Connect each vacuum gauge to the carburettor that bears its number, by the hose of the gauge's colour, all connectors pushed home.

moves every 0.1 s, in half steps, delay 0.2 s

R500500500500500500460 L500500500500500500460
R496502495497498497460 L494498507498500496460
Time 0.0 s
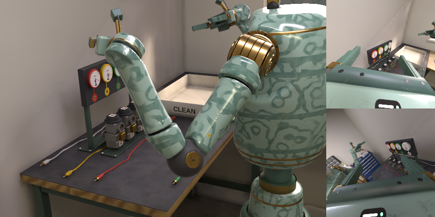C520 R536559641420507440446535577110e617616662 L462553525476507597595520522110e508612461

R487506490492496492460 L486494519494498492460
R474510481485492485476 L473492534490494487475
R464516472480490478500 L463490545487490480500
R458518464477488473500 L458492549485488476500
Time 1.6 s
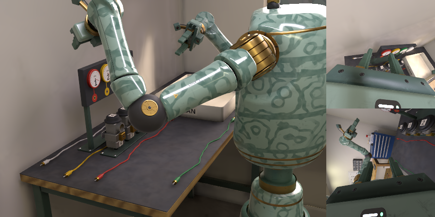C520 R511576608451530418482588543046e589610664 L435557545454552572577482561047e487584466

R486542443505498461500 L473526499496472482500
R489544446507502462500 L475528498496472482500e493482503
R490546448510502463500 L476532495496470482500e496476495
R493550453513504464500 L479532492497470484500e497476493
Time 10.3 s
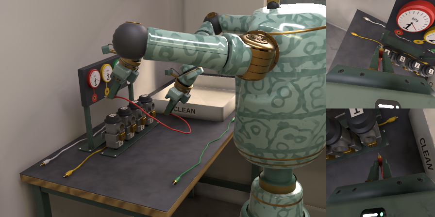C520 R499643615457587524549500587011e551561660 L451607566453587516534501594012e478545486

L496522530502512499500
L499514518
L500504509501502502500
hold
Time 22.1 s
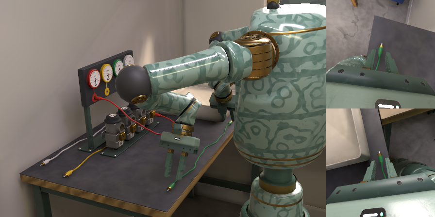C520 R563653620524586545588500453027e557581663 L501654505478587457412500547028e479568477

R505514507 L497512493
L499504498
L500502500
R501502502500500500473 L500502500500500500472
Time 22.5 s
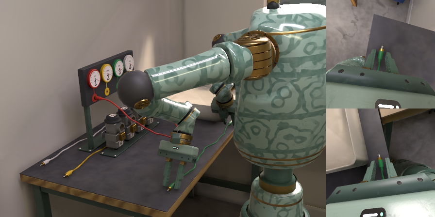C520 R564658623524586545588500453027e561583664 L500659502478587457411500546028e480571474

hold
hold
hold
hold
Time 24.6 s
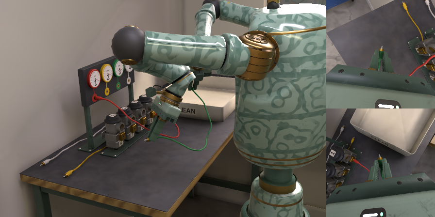C520 R519615618484586549595499531011e550541655 L485632537454588485470500595011e477546493

R402462495500460500500 L509496575500538500500
R401470493501460502500 L514506572500538500500
R398482490501460502500 L520512570501538502500
R397490488499462503500 L521514567500538500500e504508549
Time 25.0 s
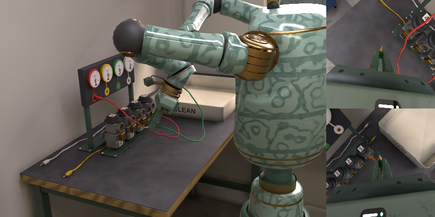C520 R499606617471586543582499557011e549537653 L485630552452588498497501600011e477545502

R400498485499462503500 L515518563500538500500e501506537
R405506483501460502500 L506520559502538499500e501510523
R421520480500460500500 L497522547500536500500
R435522476499464503500 L489518544500534500500
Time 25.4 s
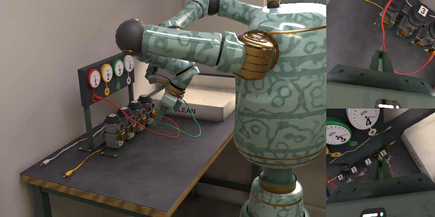C520 R478605614460585533564500577011e545542649 L489634566453587511525501597011e478547511

R457532477499476503500 L488522533500524500500
R469526483500488500500 L486516528502514499500
R483518490500496500500 L492510517
R495508493 L497504508
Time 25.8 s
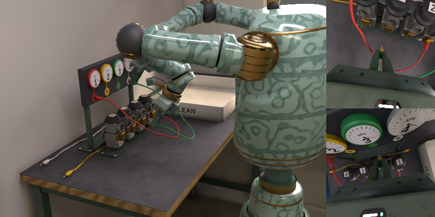C520 R466609610453585524546500589011e542546646 L487637574456588521543501590011e478549512

hold
R502500499
hold
hold
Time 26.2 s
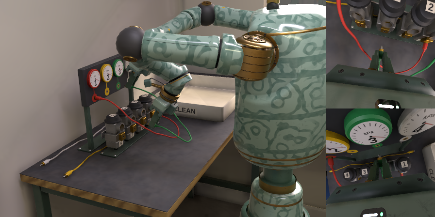C520 R464611609453585524545500589011e541548645 L486639577457588522546500589011e477551512

hold
hold
hold
R498500501 L487500506
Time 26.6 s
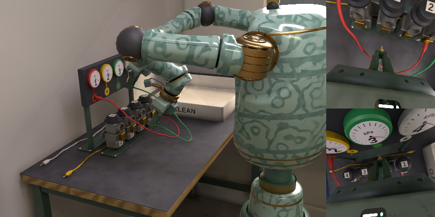C520 R464611609453585524545500589011e541548645 L486639577457588522546500589012e477551512

R495500502 L475500513
R492500506499498498500 L468502516
R490500507 L468506516
R490500507 L472512516
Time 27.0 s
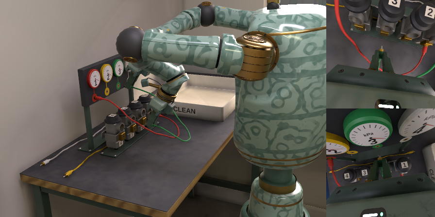C520 R462611610453585523544500590011e541549644 L481639579457588522545500589012e477551512

R489498505 L478520514
R491498504 L482524510
R491498504 L489524505
R491498504 L493516503
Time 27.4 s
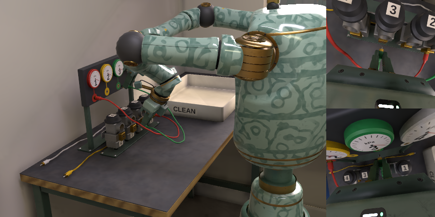C520 R460611611454586523544500590011e540549644 L476643582457588522545500589012e477555513

R492498506 L493508503
R492500506 L491502504
R491500504 L492498506e502494505
R491498504 L493498505
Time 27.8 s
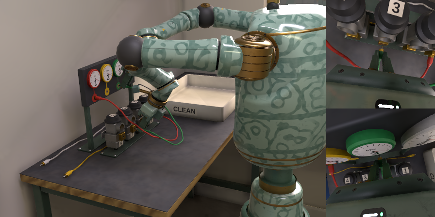C520 R458611612454586523544500590011e540550643 L474646582457588522546500589012e477557513

R493498505 L493500503
R493498505 L493500503
hold
hold
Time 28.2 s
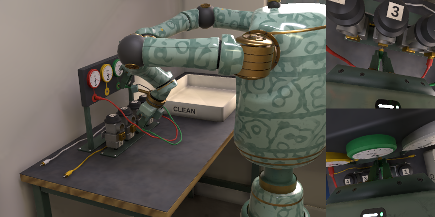C520 R457611612454586522544500590011e539550642 L473646583457588522546500589012e477556514

hold
R486500508 L485500506499500503500
R476500515502500504500 L476500510500500504500
R471502519502500505500 L469502514502500505500
R465504524503500507500 L463502516
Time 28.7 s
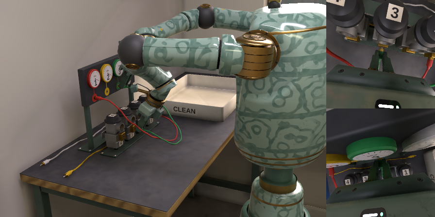C520 R456611613454586522544500590011e539551642 L473646583457588521546501589012e477556514

L465502515
hold
hold
R487502510502502504500 L486500504502498504500
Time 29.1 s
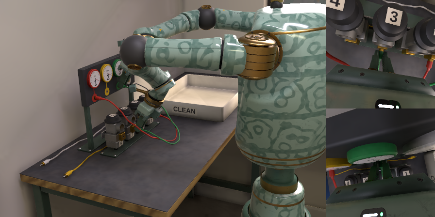C520 R455611613454586522544500590011e539552641 L472646584457588522546500589012e477557514

R499500503501502502534 L499500498501498502535
R502500499 L501500497
L502500499501500502500
hold
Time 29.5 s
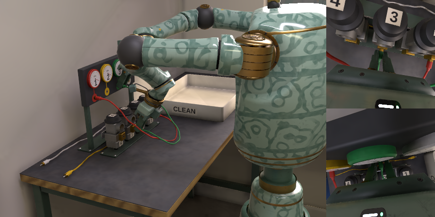C520 R455611614454586522545500590037e539551642 L471646584457588522545500589029e477557514

R505494498 L505494498
R505490498 L507484497
R509482496 L514472492500498500500
R518472492 L520456485500492500500
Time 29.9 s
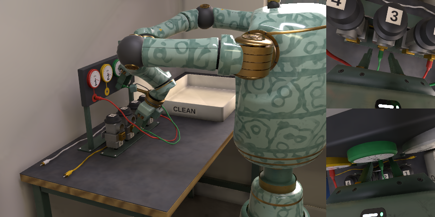C520 R456611613453585523545500589045e539550642 L472645583457587522546500589047e477556514

R527468492 L523446479500484500500e503458497
R544474500500506500500 L523436473500474500500e507452501
R560484509499512498500 L521434467500466500500e507452497
R573486512500514500500 L511432460500462500500
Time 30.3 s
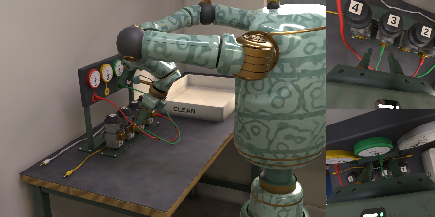C520 R460606612453585523545500589045e541547644 L476636580455587519538500592047e477550512

R579492511500514500500 L499442452500462500500
R579496516499514498500 L479458446500462500500
R576496519501514497500 L457474442499460498500
R575498526501514497500 L444492442499460498500
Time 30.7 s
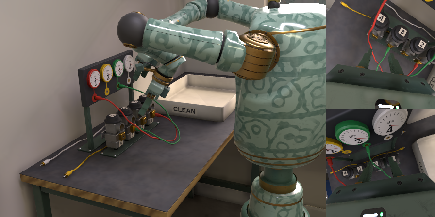C520 R477603615456585528554501584045e548541653 L476622570451587505510500600047e479540508

R573496532499512498500 L441502445500462500500
R570498539499510498500 L441510449500464500500
R568498545499508498500 L440512452500462500500e498506475
R565500548498506496500 L438516453500462500500
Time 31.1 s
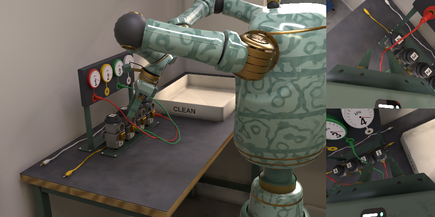C520 R492603621459586531561500579045e556538661 L464622559453588491482500598047e478541499

R562500552 L439516455501464502500
R559500555498502496500 L441520454501464502500
R557500556 L442522453500462500500
R557500556499504498500 L442526453500462500500
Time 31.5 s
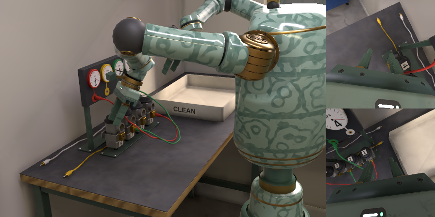C520 R503603631461586531563500578045e566537668 L452625550456588481459500591047e478543496

R554500555499504498500 L444528457500462500500
R556500554 L444530457501464502500
R557500556499502498500 L447532458501464502500
R557500556499504498500 L449536459500464500500
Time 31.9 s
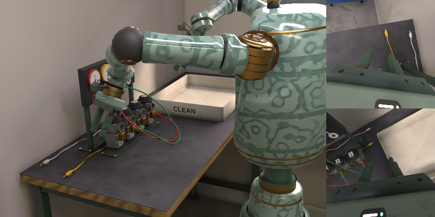C520 R516603644462587531564501576045e585540679 L438632539464588468433500574047e476550495

R556502554e583508516 L451540463500464500500
R551500552500502496500e580510513 L452542464501464502500
R545498544 L455540467501466502500
R533498531499502498500 L465534474500476500500
